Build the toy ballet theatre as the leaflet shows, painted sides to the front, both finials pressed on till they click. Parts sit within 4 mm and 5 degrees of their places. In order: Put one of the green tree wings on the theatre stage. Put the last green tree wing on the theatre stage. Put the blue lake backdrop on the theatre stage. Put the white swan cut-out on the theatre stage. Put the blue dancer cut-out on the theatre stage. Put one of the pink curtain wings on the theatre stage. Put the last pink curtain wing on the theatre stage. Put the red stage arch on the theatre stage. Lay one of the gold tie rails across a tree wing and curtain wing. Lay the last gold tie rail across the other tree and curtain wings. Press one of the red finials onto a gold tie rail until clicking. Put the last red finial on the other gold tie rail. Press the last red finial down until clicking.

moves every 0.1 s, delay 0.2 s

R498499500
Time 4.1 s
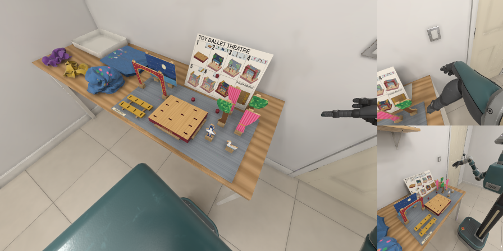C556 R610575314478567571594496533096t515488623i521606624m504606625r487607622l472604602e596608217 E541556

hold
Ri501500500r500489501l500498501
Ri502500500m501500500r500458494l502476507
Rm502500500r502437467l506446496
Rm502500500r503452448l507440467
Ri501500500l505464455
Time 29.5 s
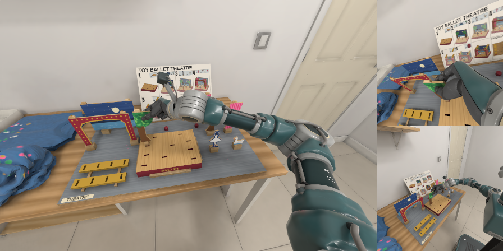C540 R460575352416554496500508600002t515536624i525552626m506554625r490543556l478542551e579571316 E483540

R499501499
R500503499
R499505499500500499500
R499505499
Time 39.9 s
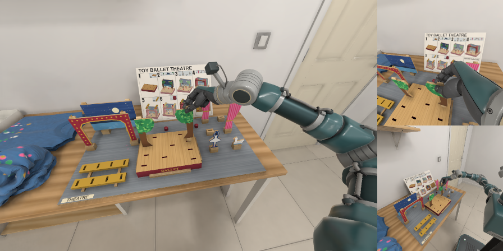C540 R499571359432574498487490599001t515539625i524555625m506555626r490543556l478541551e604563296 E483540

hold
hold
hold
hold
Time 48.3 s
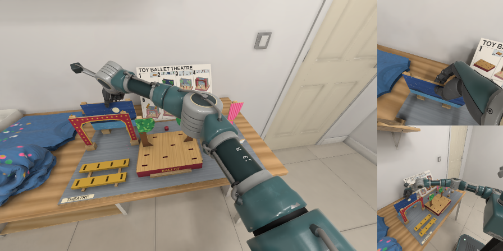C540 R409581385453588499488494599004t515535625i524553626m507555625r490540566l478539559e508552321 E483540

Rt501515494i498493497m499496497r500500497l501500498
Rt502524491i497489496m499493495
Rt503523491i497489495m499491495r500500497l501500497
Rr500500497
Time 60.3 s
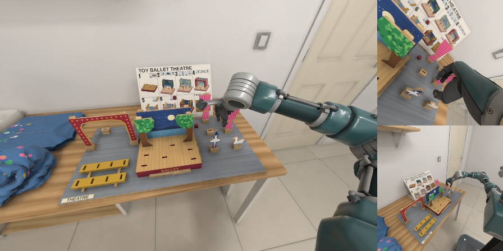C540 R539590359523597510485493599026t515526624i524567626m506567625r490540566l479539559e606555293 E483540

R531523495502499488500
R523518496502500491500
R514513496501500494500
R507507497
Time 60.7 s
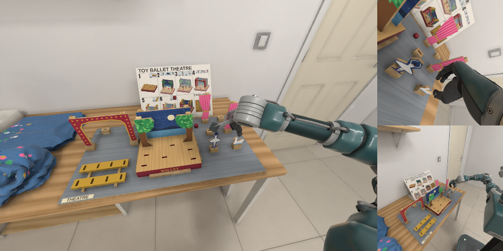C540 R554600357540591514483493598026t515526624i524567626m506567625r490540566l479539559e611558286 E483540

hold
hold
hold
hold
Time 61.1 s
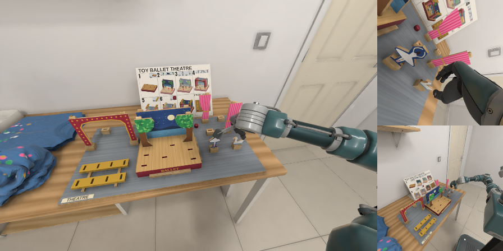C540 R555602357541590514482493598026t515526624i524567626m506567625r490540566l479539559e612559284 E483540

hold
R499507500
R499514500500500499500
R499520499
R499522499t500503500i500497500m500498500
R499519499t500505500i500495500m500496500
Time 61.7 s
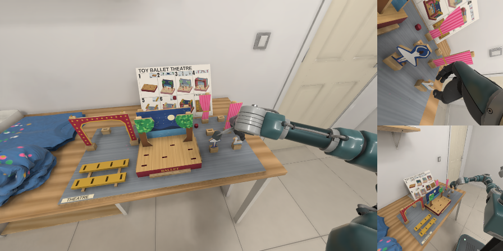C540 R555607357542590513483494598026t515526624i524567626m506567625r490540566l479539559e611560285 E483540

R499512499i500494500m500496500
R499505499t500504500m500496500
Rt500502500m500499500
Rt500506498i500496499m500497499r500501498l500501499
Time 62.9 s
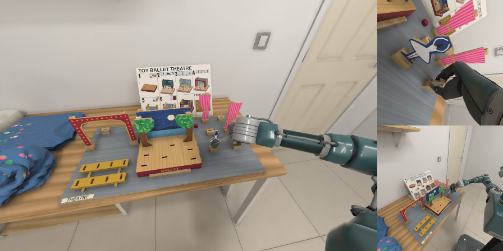C540 R555613357542590514482493598004t515536625i524554626m506555626r490540566l478539560e611561286 E483540

Rt501513496i499494498m500498498r500500497l501500497
Rt501516495i498492497m500495497
Rr500500497l501501497
Rr500500497
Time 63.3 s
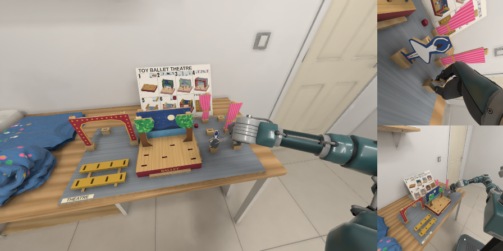C540 R555613357542590513482493598002t515537624i524553626m506555625r490540564l479539558e611561286 E483540

Rr500500497l500500498
Rr500500497l500500498
hold
Rr500501497l500501498
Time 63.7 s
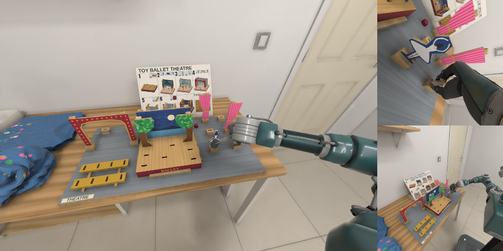C540 R555613357542590513483493598001t515538624i524553626m507555625r490540560l479540554e611561286 E483540

hold
Rl500501498
Rr499501498l500501498
hold
hold
Rr500502499
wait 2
R499498499
R499490499
R499480498
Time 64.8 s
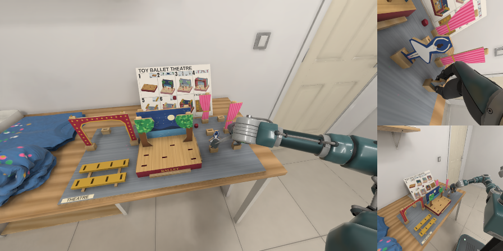C540 R555613357542590513483493598001t515538624i524553626m507555625r490543556l478542551e611561286 E483540

R497473496
R493471492t502513496
R482474482
R471481471
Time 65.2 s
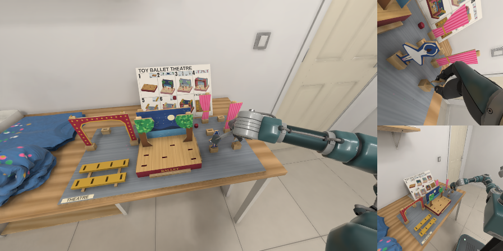C540 R554604356542590514482493598001t515538624i524553626m507555625r490543556l478542551e611559285 E483540

R464490464
R460497461e480489526
R457502463e472488534
R454502468e463491540
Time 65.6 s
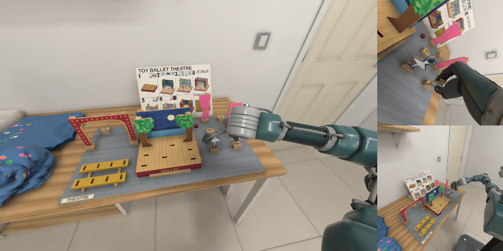C540 R542598344542590514482493598001t515538624i524553626m507555625r490543556l478542551e605557294 E483540

R449504477e451492545
R446503487e443484543
R445503498e440474535
R446503507e441469526
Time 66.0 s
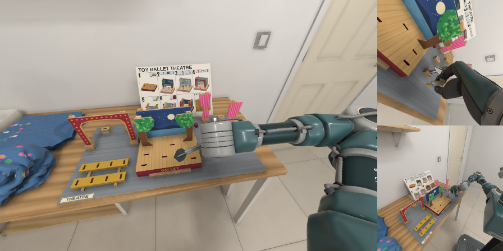C540 R522599333542590514482493598001t515538624i524553626m507555625r490543556l478542551e584551313 E483540

R447503515500500500500e443467518
R449503519e446469511
R455503518e454482507
R462503515e464496506
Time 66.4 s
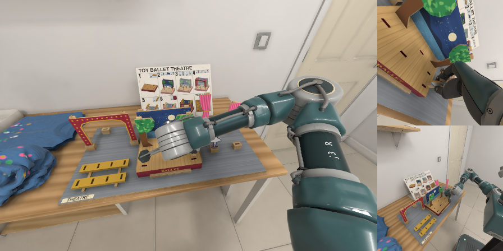C540 R499601337543589513483494598001t515538624i524553626m507555625r490543556l478542551e559538322 E483540

R474504511
R484504506
R492502502
hold
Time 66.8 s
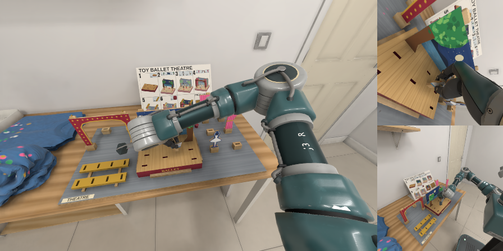C540 R485603343543590513483494598001t515538624i524553626m507555625r490543556l478542551e548537323 E483540

hold
R500500498
hold
hold
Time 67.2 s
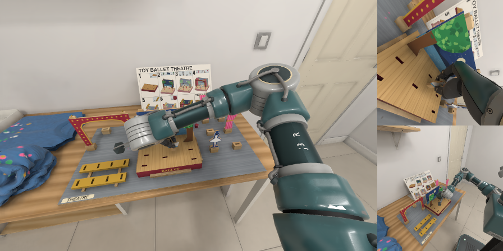C540 R484603344542590513482494598001t515538624i524553626m507555625r490543556l478542551e547537324 E483540

hold
R499499504
R498500508501500500500
R498500510501501500500
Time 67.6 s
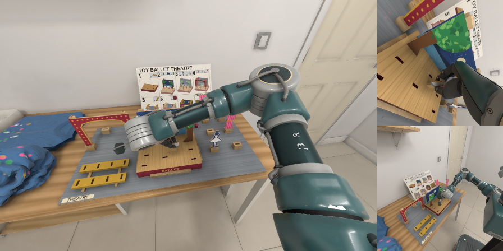C540 R484603344542590513482494598001t515538624i524553626m507555625r490543556l478542551e547537324 E483540

R497500510501501500500
R497500510
R497501510501500500500
R498501509
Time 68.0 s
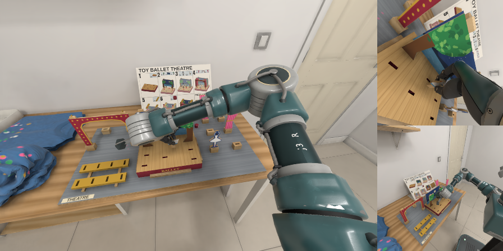C540 R483603349542590514483493598001t515538624i524553626m507555625r490543556l478542551e547538324 E483540

R498500507501501501500
R499500504t503513496m499494497
hold
hold
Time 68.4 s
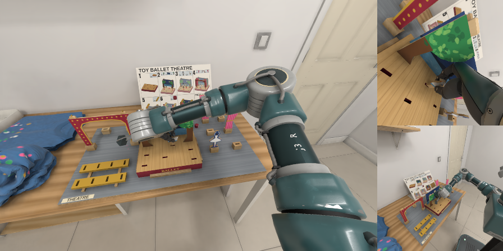C540 R482604353542590514484491598001t515538625i524553626m506554625r490543556l478542551e546539324 E483540

R499499498
hold
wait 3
R499500499500499499500
R499500499499499499500
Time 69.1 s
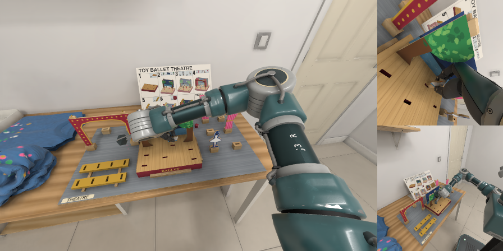C540 R482604353541590514484491598001t515538625i524553626m506554625r490543556l478542551e546539324 E483540

hold
R499501499499500500500
R499502499
R500503499
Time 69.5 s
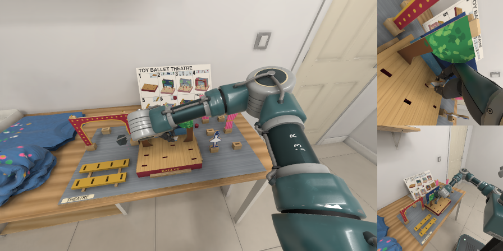C540 R482604353542590514483493598001t515538625i524553626m506554625r490543556l478542551e546539324 E483540

R500503499
R500504499
R499504499
Re499499500
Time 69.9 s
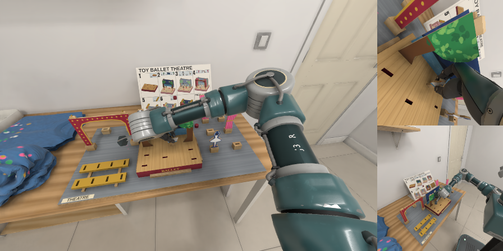C540 R482605353542590513483493598001t515538625i524553626m506554625r490543556l478542551e546540324 E483540

hold
hold
hold
R500500499
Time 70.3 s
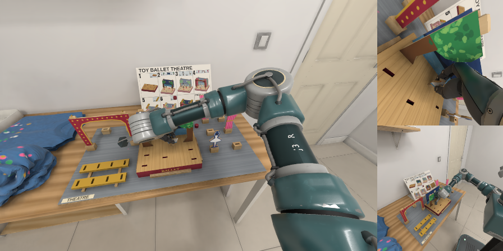C540 R482606353542590513483493598001t515538625i524553626m506554625r490543556l478542551e546540324 E483540

hold
hold
hold
R499504499500499501500
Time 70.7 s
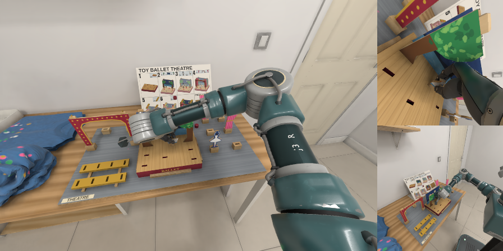C540 R482606353542590513483493598001t515538625i524553626m506554625r490543556l478542551e546540324 E483540

R500509498
R500510498
R499508499501500501500t501510497i499495498m500496498
R499505499t500503499i500498499m500499499
Rt500499500i500501500m500501500
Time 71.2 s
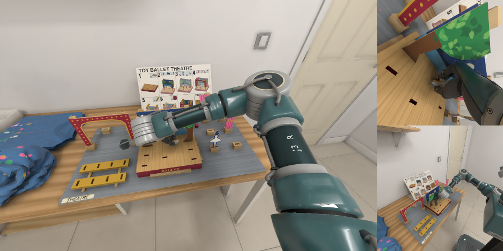C540 R482610353541590514483493598002t515538625i524553626m506554625r490543556l478542551e546542325 E483540

Rt500499500m500501500
Rt500498500i500502500m500502500
Rt500498500i500503500m500502500
Rt501496500i500507500m500504500r500499501l500499501
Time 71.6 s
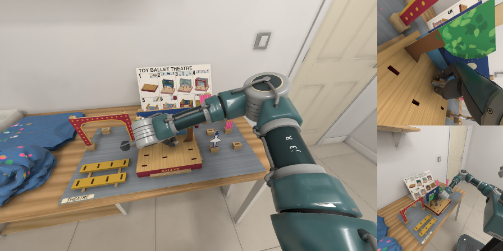C540 R482611353540590514483492598005t515535625i524555626m506556625r490543556l478542551e546542325 E483540

Ri500508500r500499502
Rt500499500i500507500r500498506l501498505
Ri500502500m500501500r500499504l501499504
Ri500499500r500499506
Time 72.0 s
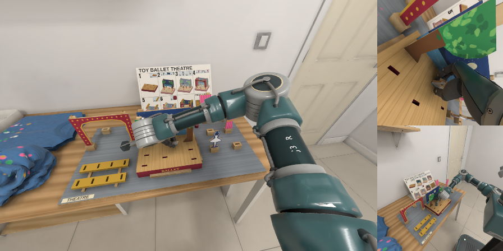C540 R482611353540590514483492598014t515532625i524563625m506560625r490542558l478540553e546542325 E483540

Ri500498500r500499505l500500502
hold
Ri500499500r500500502l500500502
Rl500500502
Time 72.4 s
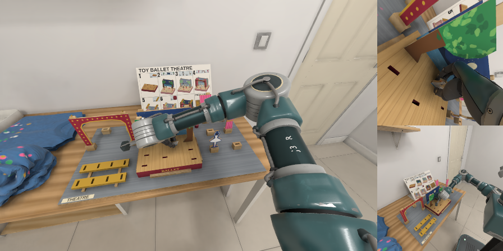C540 R482611353540590514483492598014t515532625i524561625m506560625r490540565l478540557e546542325 E483540

hold
R500497498503500501500
R500495498506500501500l501500501
R500495497508500501500
R499495496509499501500
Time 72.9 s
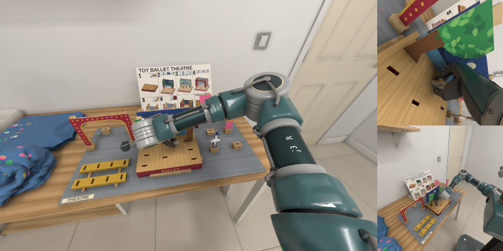C540 R483610353539590518483488598013t515532625i524561625m506560625r490540566l478540559e547542325 E483540

R499495496510499502500
R499495497510500502500e495496499
R500495497510500501500
R500494497510500501500
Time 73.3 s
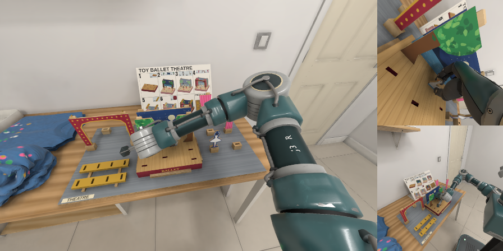C540 R482607352537587532483472594013t515532625i524561625m506560625r490540566l479540559e545541325 E483540

R500493497510500502500
R500491497509500502500
R500484496507500501500
R500477495505501500500
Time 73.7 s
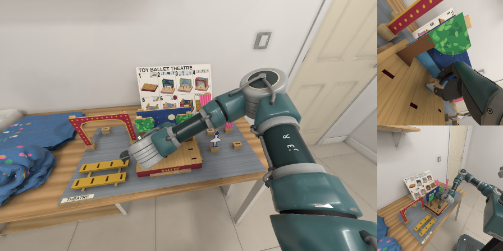C540 R482604352535583543484460590013t515532625i524561625m506560625r490540566l479540559e544540325 E483540

R500471491e503483496
R501469485501500500500t500498499i500502500m500503500e502473492
R504476473t500494499i500506500m500507500e498472491
R507486463500500500500t500494500i500506500e496482494
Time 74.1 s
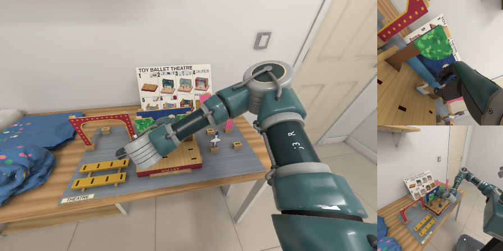C540 R483593348534581547484456588014t515532625i524561625m506561625r490540566l479540559e544533322 E483540

R509493465499500502500e502492497
R512496473497499506500
R518496484494498510500
R521495492493497513500
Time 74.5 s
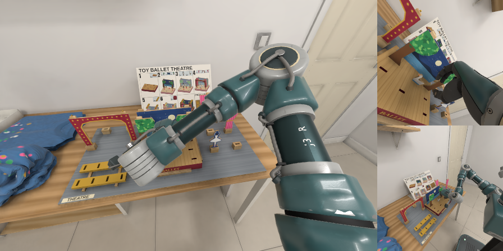C540 R487589335530584546485456589026t515526624i524567625m506567625r490540566l479540559e546528321 E483540

R523495500492497515500
R522495505492497516500
R521494509492497516500
R521494510493496516500
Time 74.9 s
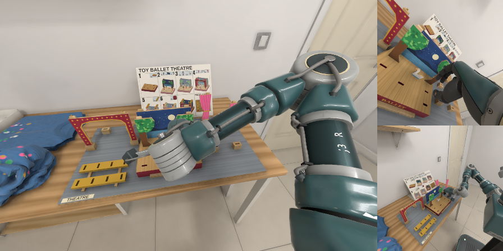C540 R496587335506593536490465593026t515526625i524567625m506567625r490540566l479540559e571532316 E483540

R521494510493496517500e563522463
R522495510493496517500
R521494511493497517500
R521495511493497517500
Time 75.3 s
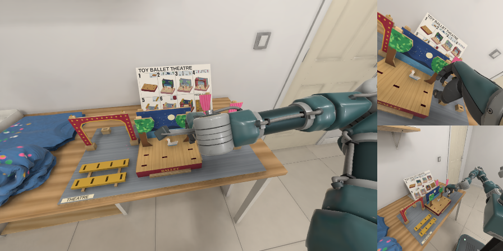C540 R504585339484595526492472596026t515526625i524567625m506567625r490540566l479540559e596541301 E483540

R521495511493496517500
R522495511493496517500
R522496511493497517500
R521496511493497517500
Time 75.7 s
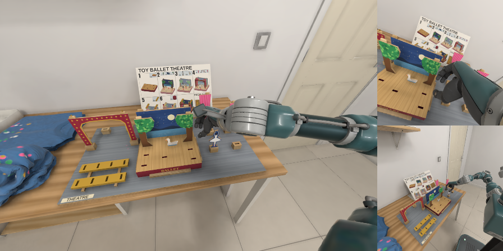C540 R512583343460590515493481598026t515526625i524567625m506567625r490540566l479540559e612552284 E483540

R520496510493497517500
R520496510493497517500
R521498510493497516500
R520501511494497516500
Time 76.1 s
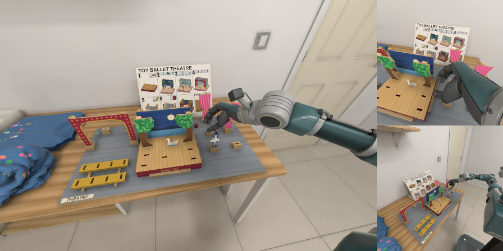C540 R520581348438578503492490599026t515526625i524567625m506567625r490540566l479540559e618558272 E483540

R517504509495497515500
R514507507496498512500
R509509504497499507500
R504510501499499504500
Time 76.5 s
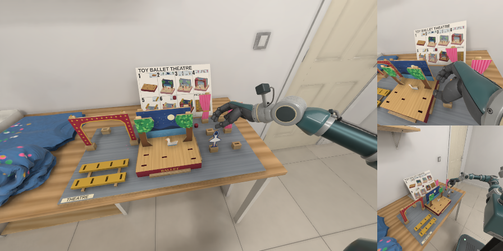C540 R528582352422563495489496599026t515526625i524567625m506567625r490540566l479540559e619561266 E483540

R501507499
hold
hold
hold
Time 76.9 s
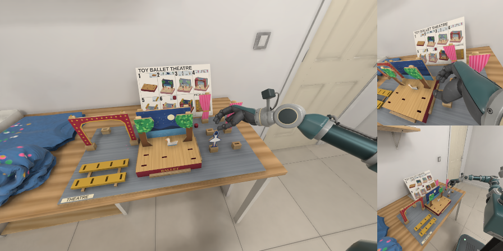C540 R529585353420560493489496599026t515526625i524567625m506567625r490540566l479540559e620562265 E483540

hold
hold
hold
R498499498
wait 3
R498507499499500500500
R498515499
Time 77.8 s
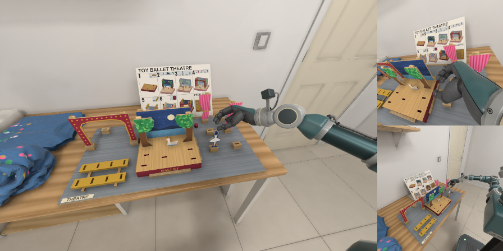C540 R529585353420560493489496599026t515526625i524567625m506567625r490540566l479540559e620562265 E483540

R499520499
R499522499t500505500i500497500m500498500
R499518499500501499500t500507500i500495500m500496500
R499512498i500495500m500496500
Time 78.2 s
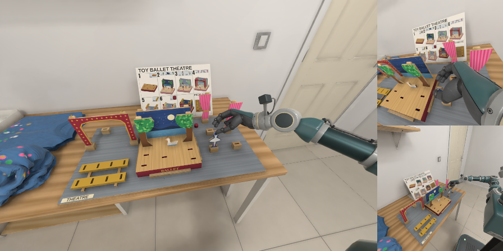C540 R529591353420560493489497599026t515526625i524567625m506567625r490540566l479540559e619561266 E483540

R499505498500500500500i500496500m500496500
Rt500504499m500499500
Rt500500499m500499500
Rt500503499i500498499
